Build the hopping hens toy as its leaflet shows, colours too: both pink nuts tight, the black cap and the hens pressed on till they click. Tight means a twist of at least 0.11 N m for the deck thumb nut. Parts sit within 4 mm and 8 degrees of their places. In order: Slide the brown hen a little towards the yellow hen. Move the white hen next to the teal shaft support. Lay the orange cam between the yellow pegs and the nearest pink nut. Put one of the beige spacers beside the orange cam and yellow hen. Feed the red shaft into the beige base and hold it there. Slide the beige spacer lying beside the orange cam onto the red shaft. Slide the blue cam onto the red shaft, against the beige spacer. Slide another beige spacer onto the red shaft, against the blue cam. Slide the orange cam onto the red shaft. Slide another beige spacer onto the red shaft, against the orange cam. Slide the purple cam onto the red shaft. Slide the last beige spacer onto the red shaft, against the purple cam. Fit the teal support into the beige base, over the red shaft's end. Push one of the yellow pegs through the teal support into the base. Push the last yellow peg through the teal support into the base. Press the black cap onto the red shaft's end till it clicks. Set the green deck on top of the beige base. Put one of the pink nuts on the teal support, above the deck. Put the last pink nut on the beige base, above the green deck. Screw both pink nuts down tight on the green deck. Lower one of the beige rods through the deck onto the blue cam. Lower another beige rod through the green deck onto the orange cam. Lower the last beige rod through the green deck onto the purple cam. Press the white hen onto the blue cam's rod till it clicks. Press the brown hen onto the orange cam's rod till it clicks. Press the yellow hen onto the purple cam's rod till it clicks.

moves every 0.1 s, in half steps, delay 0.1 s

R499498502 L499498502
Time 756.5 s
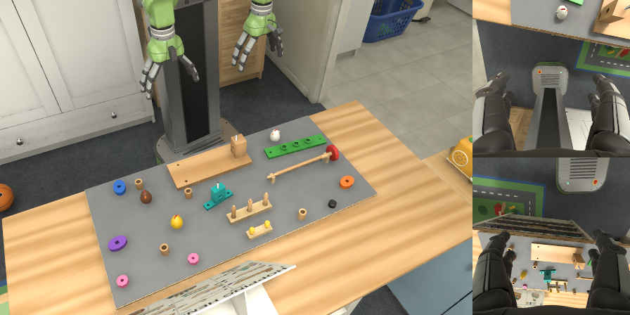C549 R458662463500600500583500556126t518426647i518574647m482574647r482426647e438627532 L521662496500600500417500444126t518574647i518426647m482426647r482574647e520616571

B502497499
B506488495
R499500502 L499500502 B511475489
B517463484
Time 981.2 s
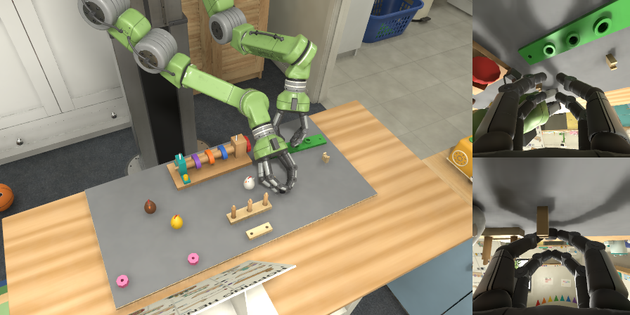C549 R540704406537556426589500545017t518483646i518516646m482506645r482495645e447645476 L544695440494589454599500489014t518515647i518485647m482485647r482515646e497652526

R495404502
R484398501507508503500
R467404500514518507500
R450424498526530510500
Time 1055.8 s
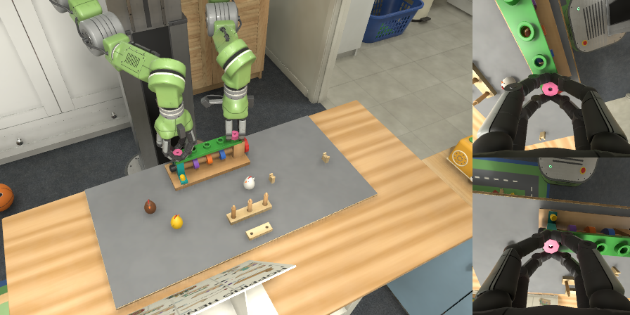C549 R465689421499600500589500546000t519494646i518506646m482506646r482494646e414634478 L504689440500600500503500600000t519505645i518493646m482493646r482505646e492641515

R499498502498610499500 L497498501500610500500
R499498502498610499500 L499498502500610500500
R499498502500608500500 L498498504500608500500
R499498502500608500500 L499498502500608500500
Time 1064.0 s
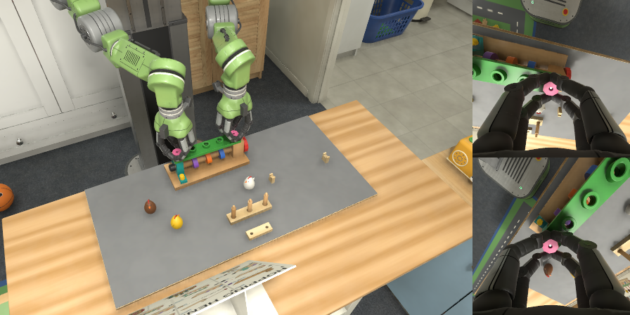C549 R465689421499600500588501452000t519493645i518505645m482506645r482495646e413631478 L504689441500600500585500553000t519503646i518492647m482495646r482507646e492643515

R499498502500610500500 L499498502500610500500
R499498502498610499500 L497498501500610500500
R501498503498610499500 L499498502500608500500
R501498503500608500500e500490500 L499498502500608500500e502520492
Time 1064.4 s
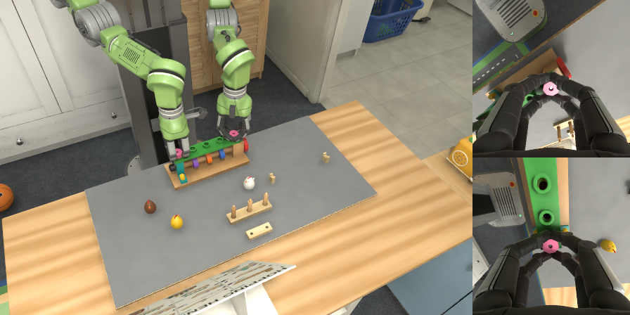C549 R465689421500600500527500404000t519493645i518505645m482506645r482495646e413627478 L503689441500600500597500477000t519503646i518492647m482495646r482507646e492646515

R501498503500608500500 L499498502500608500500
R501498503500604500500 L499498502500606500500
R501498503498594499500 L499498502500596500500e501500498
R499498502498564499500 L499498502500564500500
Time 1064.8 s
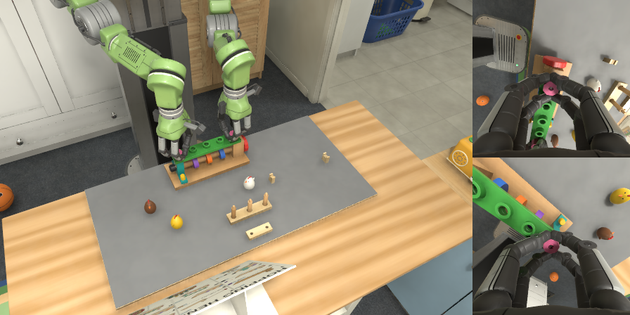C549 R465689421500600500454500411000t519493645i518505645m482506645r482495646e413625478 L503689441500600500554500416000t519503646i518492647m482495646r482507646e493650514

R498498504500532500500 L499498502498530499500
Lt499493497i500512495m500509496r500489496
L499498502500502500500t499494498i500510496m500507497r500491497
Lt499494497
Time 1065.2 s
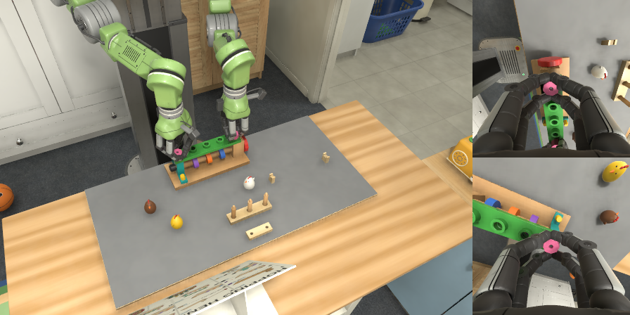C549 R465689421500600500436500423000t519493645i518505645m482506645r482495646e413624478 L504689441500600500535500406000t519503646i518492647m482495646r482507646e493650514

Lr500491496
Lm500508496
hold
Rt500505498i500492496m500491496r500509496 Lt499496498i500508496m500506497r500493497
Rt500499500i500500499m500499499r500500499 Lt499503499i500501498m500499499r500500499
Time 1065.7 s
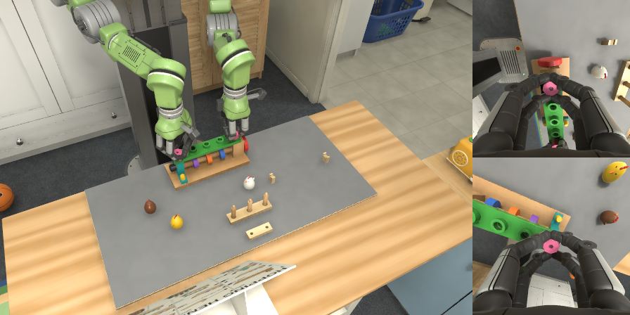C549 R465689421500600500436500423000t519493645i518505645m482506645r482495646e413624478 L504689441500600500535500406000t519503646i518492647m482494646r482506646e493649514

Rt500493501i500508501m500507501r500492501 Lt500510500i500494499m500492500r500507500
Rt500491501i500510501m500509501r500490501 Lt500512500i500492500m500490500r500509500
Ri500511501m500509501r500490501 Lt500511501i500492501m500490501r500509501
Ri500506501m500505501 Li500496501m500494501
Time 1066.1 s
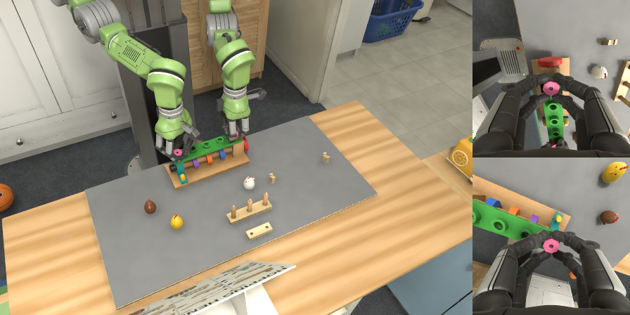C549 R465689421500600500436500423008t519488646i518511646m482511646r482489646e413624478 L504689441500600500535500406008t519512646i518488646m482489646r482511646e493649514

Ri500502500r500498500 L499498502t500501500m500498500r500502500
hold
R499494502 L498494504m500501500
R498486504 L498486504
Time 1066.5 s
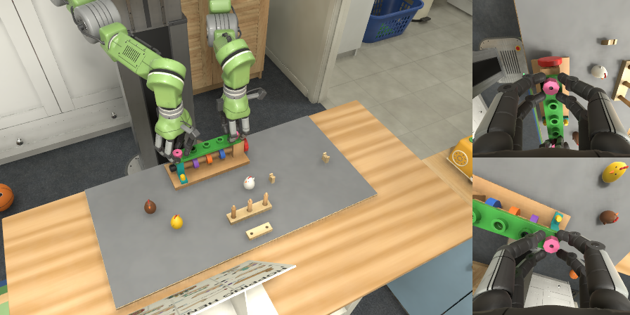C549 R465689421500600500436500423016t519484646i518516646m482516647r482483647e413624478 L504689441500600500535500406017t519517646i518484647m482484646r482516646e493649514

R498482504500474500500e499522502 L498482504500472500500t500499500
R498484504500432500500e501538498 L499484502500430500500e500476500
R499488502500402500500 L499490502500402500500
R500492500500392500500 L500492500501392498500
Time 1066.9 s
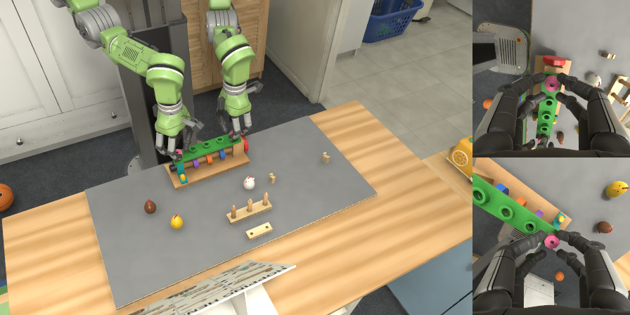C549 R465686422500600500463500407016t519484646i518516646m482516647r482484647e413628479 L503686441500600500563500422016t519516646i518484647m482484646r482516646e493647514

R499498502500390500500 L499498502500392500500
R500498500500390500500 L499498502500392500500
R499500502500392500500 L501498503500392500500
R499500502500392500500 L499498502500390500500
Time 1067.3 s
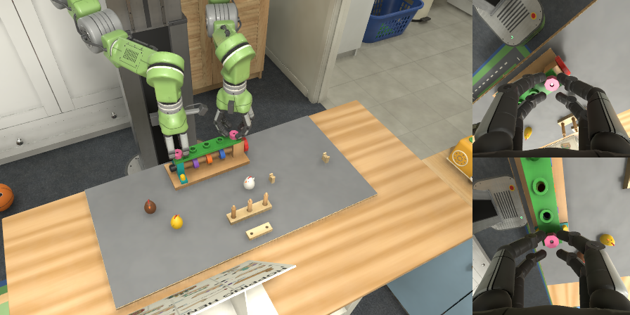C549 R465686421500600500539500408016t519484646i518516646m482516647r482484647e413632478 L503686441500600500599500489016t519516646i518484647m482484646r482516646e492642515

R499498502500390500500e504522495 L499500502500390500500
R499498502500390500500 L499498502500392500500
R499500502500392500500 L499498502500392500500
R499498502500392500500 L499498502500390500500
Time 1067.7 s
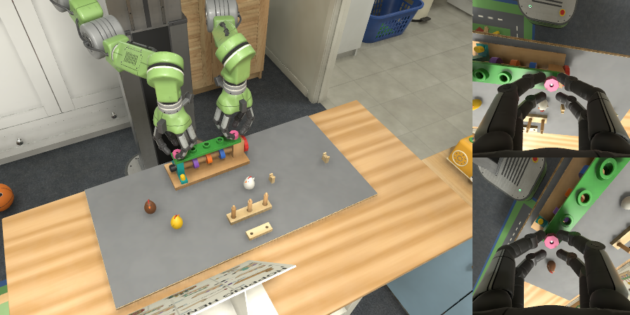C549 R465686421500600500593500463016t519484646i518516646m482516647r482484647e414636478 L503686441500600500578500562016t519516646i518484647m482484646r482516646e492638516

R499498502500392500500 L499500502500390500500
R499500502500390500500 L499498502500392500500
R499500502500392500500e502508496 L499498502500392500500e499488502
R499498502500392500500 L499498502500392500500
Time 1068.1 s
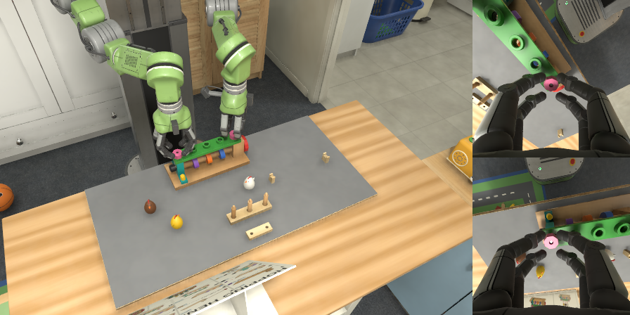C549 R465686421500600500592500540016t519484646i518516646m482516647r482484647e414639478 L503686441499600500511500599016t519516646i518484647m482484646r482516646e492633516

R499498502500392500500e501502498 L499500502500392500500e499494502
R499500502499390502500 L499500502500390500500
R499498502499390502500e503502499 L501498503501390498500e499496502
R499498502500390500500e503498499 L499498502501392498500e500502500
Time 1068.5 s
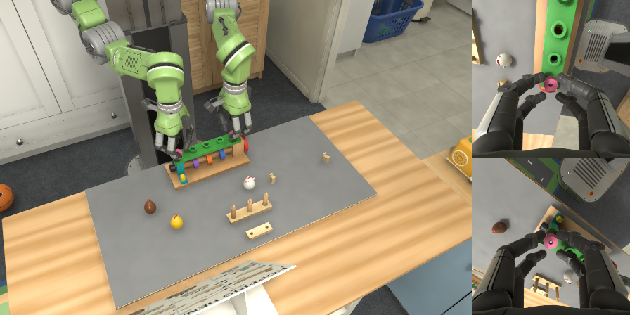C549 R465686421500600500537500593016t519484646i518516646m482516647r482484647e414640477 L503686441499600500437499578016t519516646i518484647m482484646r482516646e492631517

R499500502500392500500 L499498502498392499500
R499500502500392500500e501504498 L499500502498390499500e499502502
R499500502500390500500 L499500502500390500500
R499504502500392500500e501504498 L499504502500392500500e501506498
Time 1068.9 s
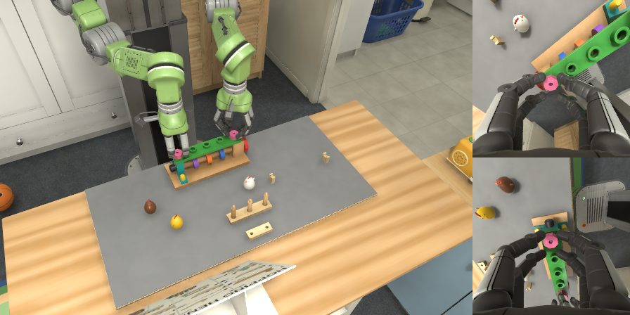C549 R465686421500600500461500592016t519484646i518516646m482516647r482484647e414640477 L503686441500600500401500511016t519516646i518484647m482484646r482516646e492631517

R499508502500418500500 L499508502500418500500
R499512502500460500500 L499512502500460500500
R499512502 L499512502
R499510502 L499512502
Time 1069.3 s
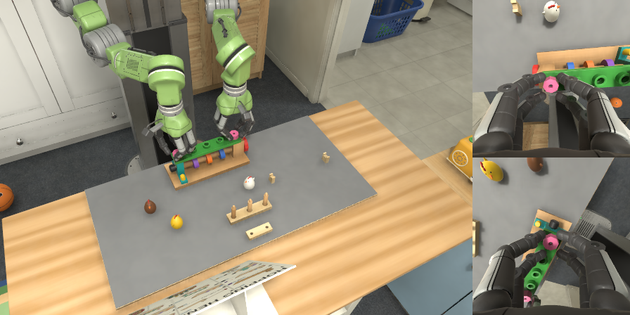C549 R465688421500600500423499564016t519484646i518516646m482516647r482484647e414642477 L503688441500600500407500464016t519516646i518484647m482484646r482516646e492632517

R499506502 L499506502
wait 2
Rm500499500r500501500 Li500501500
Rt500504500i500495500m500494500r500505500 Lt500496500i500505500m500505500r500496500
L499500502
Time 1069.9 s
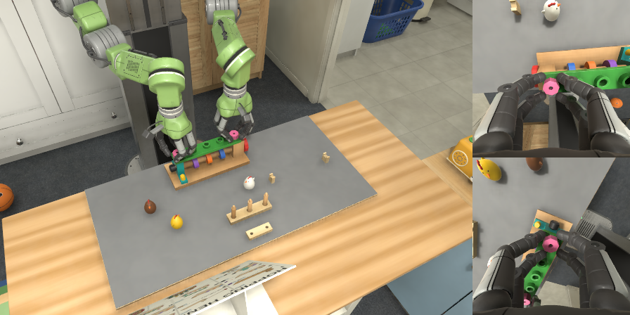C549 R465689421500600500423500564016t519484646i518516646m482516647r482484647e414643477 L503689441500600500406500465016t519516646i518484647m482484646r482516646e492632517

Rt500504500m500494499r500505500 Lt500496500i500506500m500505500r500496500
R499498502499508497500t500504500i500495500m500494499r500505500 L499500502498508499500t500496500i500506500m500505500r500495500
R499498502499544497500t500504500i500495500m500494500r500505500 L499498502498544499500t500496500i500506500m500505500
R499500502500582500500t500504500i500495500r500505500 L498498504500582500500t500496500i500506500m500505500r500495500
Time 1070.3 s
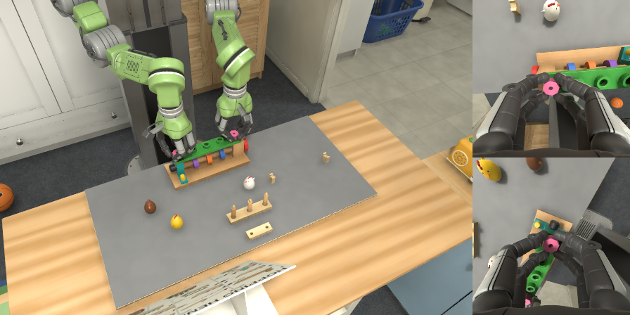C549 R465689421500600500425500566006t519489646i518511646m482509646r482489647e414643477 L504689441500600500406500467005t519511646i518490647m482490647r482511646e492633517

R499500502500604500500t500504500i500495500m500496500r500505500 L499498502500604500500t500495500i500501499m500505500r500495500
R499498502500608500500t500502499i500497499m500496498r500504498 L497500501500610500500r500495500
R499498502500610500500t500504498i500492496m500491495r500508496 L499500502500610500500t499497498i500508496m500505497r500496497
R499500502500610500500t499507496i500488493m500486492r500512493 L499500502500608500500t499495497i500514495m500510495r500491495e501520494
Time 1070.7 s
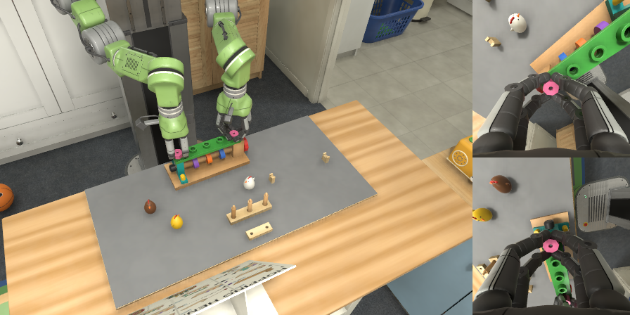C549 R465689421500600500482500598000t519492647i518507647m482507647r482493647e413640478 L503689441500600500405500533000t519506647i518491647m482493648r482508647e492635517

R499498502500608500500t499508496i500489494m500487493r500512494 L499498502500608500500t499493496i500517493m500513493r500488494
R499498502500608500500t499508496m500486494r500513494 L497496501500610500500
R499498502500610500500i500490496m500487494 L497496501500610500500
R497498501500610500500 L499498502500610500500
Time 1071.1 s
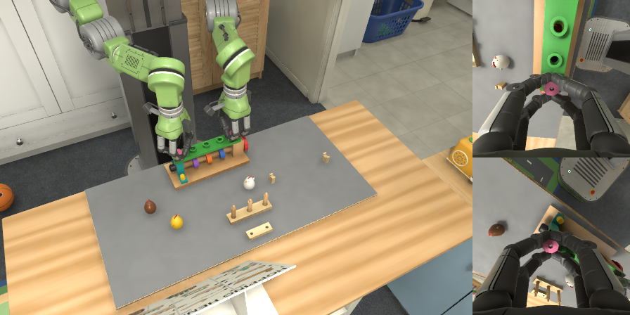C549 R465689421500600500556500583000t519493646i518505645m482505646r482494646e413636478 L503689441500600500456500590000t518506646i518494646m482495646r482507646e492639517

R499498502500608500500 L499498502500608500500
R499498502500608500500i500489495 L499498502500608500500
R499498502500610500500 L499498502500608500500
R499498502500610500500 L499498502500610500500
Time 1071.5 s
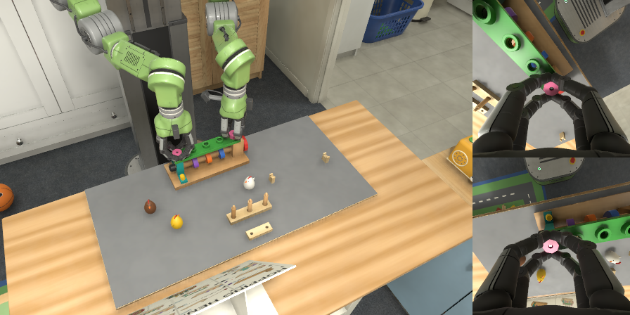C549 R465689421499600500598501519000t519493646i518505645m482505646r482494646e413632478 L503689441500600500532500595000t518506646i518494647m482495646r482507646e492642516

R499498502500610500500 L499496502500610500500
R499498502498608499500 L499496502500608500500
R499498502498608499500 L501498503500608500500
R498498504500608500500 L499498502500610500500
